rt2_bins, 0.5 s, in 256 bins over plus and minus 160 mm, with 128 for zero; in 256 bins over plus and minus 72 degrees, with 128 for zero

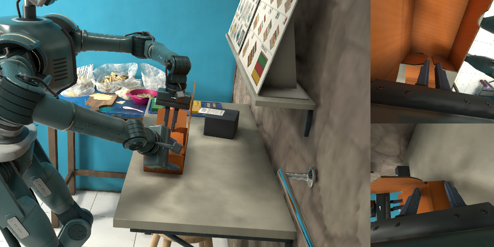R 485 -224 72, 54 64 -55, -4 -63 -78, 54. L 466 19 70, -9 0 -100, -99 6 9, 13. Base. Camera 443 -1379 603, 5 94 -35, 100 -3 7

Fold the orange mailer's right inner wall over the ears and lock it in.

0 128 138 133 129 125 125 130 128 128 128 128 128 128 223 128 128 128
